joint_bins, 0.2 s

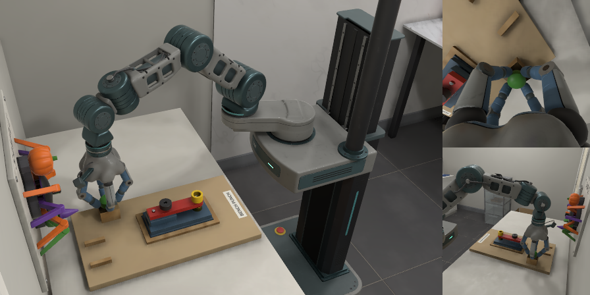R joints 21 -41 41 71 0 68 107, 664 106 73, 0 0 -100, 5 -100 0, 32, tips 0 -24 157, 25 0 157, 0 27 158, -26 0 157. Torso joints 583. Base. Camera 783 1047 939, -34 -72 -60, -92 40 3

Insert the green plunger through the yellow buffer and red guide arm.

128 128 125 128 128 131 128 28 128 128 128 128 128 128 128 128 128 128 128 128 128 128 128 128
